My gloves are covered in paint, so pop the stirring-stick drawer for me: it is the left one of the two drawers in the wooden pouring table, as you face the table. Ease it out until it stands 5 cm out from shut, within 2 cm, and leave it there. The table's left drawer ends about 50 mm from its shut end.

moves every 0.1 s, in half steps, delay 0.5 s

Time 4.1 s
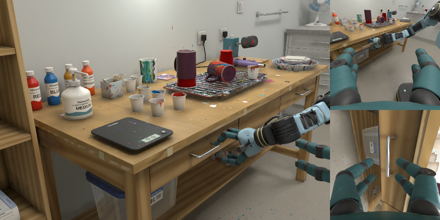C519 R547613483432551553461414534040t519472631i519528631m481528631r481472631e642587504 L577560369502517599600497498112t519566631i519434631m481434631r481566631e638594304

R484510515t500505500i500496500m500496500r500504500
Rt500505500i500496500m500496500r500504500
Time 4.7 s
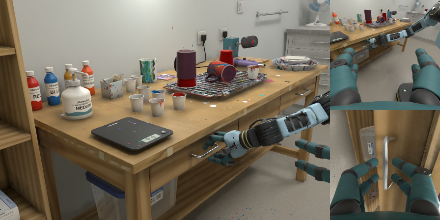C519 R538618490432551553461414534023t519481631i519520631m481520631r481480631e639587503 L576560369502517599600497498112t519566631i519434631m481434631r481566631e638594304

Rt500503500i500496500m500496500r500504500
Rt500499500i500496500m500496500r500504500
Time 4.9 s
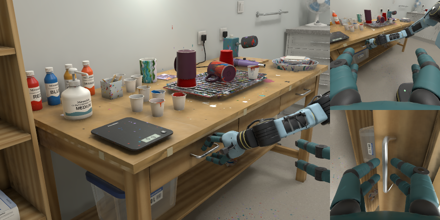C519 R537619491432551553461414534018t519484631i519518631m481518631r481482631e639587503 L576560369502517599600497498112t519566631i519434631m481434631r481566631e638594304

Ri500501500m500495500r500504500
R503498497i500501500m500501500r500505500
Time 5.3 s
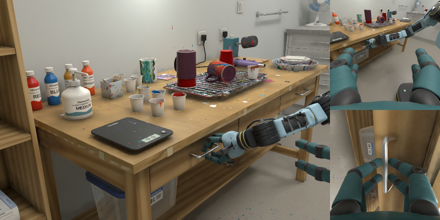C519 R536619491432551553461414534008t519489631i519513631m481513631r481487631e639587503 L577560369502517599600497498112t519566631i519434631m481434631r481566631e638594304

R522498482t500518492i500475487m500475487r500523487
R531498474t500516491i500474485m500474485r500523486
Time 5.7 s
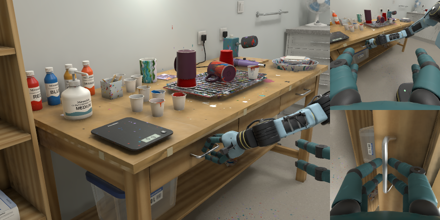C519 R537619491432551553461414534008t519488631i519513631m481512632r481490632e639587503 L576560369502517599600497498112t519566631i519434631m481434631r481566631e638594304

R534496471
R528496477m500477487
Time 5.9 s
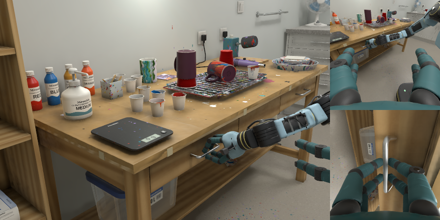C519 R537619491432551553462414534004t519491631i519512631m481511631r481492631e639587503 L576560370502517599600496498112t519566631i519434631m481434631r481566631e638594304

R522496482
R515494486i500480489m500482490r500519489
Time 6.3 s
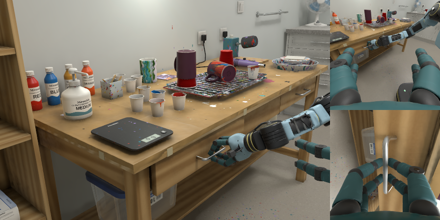C519 R542620487432551552461414534002t519492630i519510630m481509631r481493630e641588503 L576560370502517599600496498112t519566631i519434631m481434631r481566631e638594304

R506492495i500485491r500521488
Ri500484491
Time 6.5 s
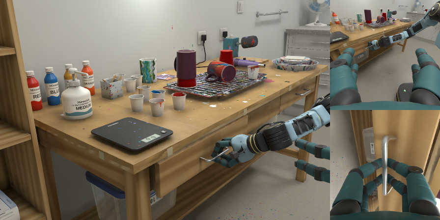C519 R543620486432552552461414534000t519495629i519503628m481503628r481495629e642589503 L576560370502517599600496498112t519566631i519434631m481434631r481566631e638594304

Rr500522487
Ri500485491r500521488
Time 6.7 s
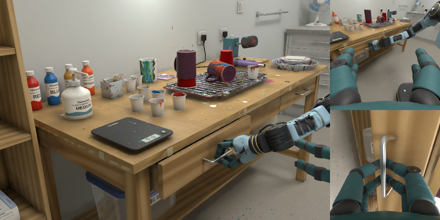C519 R544620485432551553461414534000t519495629i519502627m481503628r481494629e642589502 L576560370502517599600496498112t519566631i519434631m481434631r481566631e638594304

Rt500506497i500493496m500491496r500510495
R506492495t500499500i500501500m500501500r500499500
R507490493t500498500i500503500m500502500r500498500
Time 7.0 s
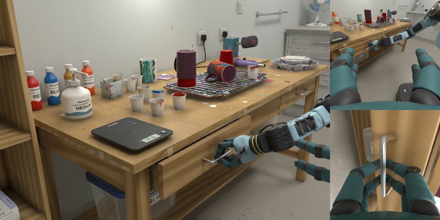C519 R544620485432551553461414534000t519494630i519502627m481504628r481493630e642589502 L576560370502517599600496498112t519566631i519434631m481434631r481566631e638594304

R507490493t500497500i500504500m500504500r500496500
R510490490t500489500i500513501m500512501r500489500
R516488488t500475499i500530502m500525502r500474500
R529482476t500467498i500535501m500531502r500466499e504496504
R544476465t500476499i500526501m500525501r500477500
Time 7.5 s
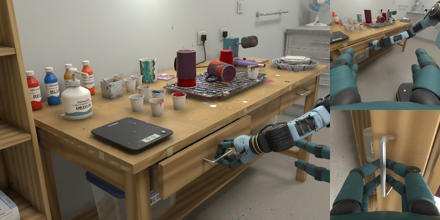C519 R545620484432551553461414534000t519493630i519503628m481504629r481492630e642589502 L576560370502517599600496498112t519566631i519434631m481434631r481566631e638594304

R561472448t500490500i500513500r500489500
R576470435t500500501m500507500
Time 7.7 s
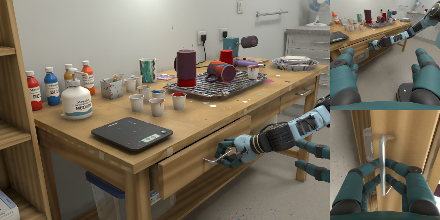C519 R545619484432551553461414534000t519490631i519506628m481506629r481490631e642589502 L577560370502517599600497498112t519566631i519434631m481434631r481566631e638594304

R583472428
R579474429m500502500
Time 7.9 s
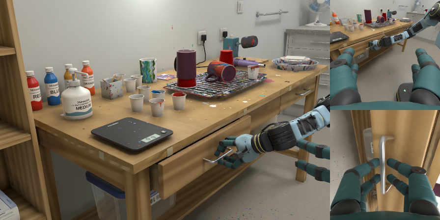C519 R546618483432551553462414534020t519480631i519516630m481515630r481481631e643589502 L577560369502517599600497498112t519566631i519434631m481434631r481566631e638594304

R566480441500500500500
R550486456
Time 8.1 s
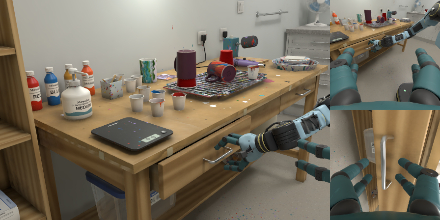C519 R549617481432551552462414534061t519459630i519536631m481533631r481461631e643589503 L577560369502517599600497498112t519566631i519434631m481434631r481566631e638594304

R532492473
R517496486
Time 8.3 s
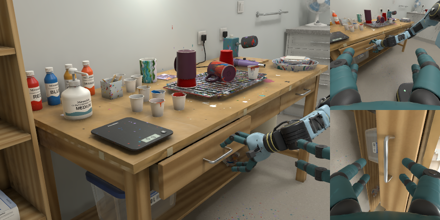C519 R554615476432551552461414534066t519458631i519540631m481539631r481459631e644589503 L576560369502517599600497498112t519566631i519434631m481434631r481566631e638594304

hold
hold
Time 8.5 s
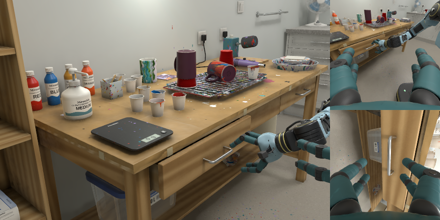C519 R561612470432551552461414534065t519459631i519540631m481540631r481459631e646591501 L577560369502517599600497498112t519566631i519434631m481434631r481566631e638594304

hold
hold
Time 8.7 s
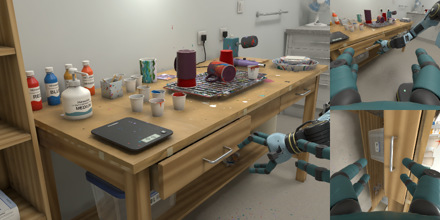C519 R565611466432551552461414534065t519459631i519540631m481541631r481459631e646593500 L577560369502517599600497498112t519566631i519434631m481434631r481566631e638594304

hold
hold
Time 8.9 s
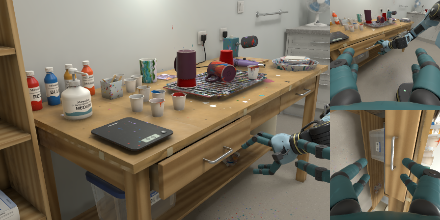C519 R567611465432551552461414534065t519459631i519540631m481541631r481459631e647593499 L577560369502517599600497498112t519566631i519434631m481434631r481566631e638594304

hold
hold
hold
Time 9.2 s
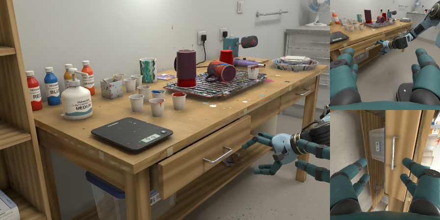C519 R567611465432551552461414534065t519459631i519540631m481541631r481459631e647593499 L577560369502517599600497498112t519566631i519434631m481434631r481566631e638594304

hold
hold
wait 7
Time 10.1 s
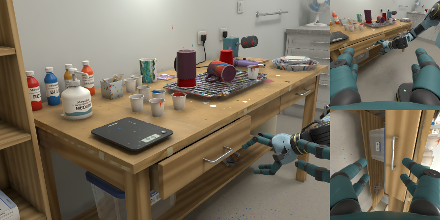C519 R567611465432551552461414534065t519459631i519540631m481541631r481459631e647593499 L577560369502517599600497498112t519566631i519434631m481434631r481566631e638594304

hold
hold
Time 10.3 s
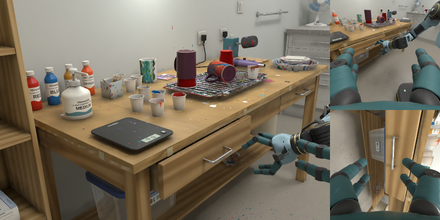C519 R567611465432551552461414534065t519459631i519540631m481541631r481459631e647593499 L577560369502517599600497498112t519566631i519434631m481434631r481566631e638594304

done
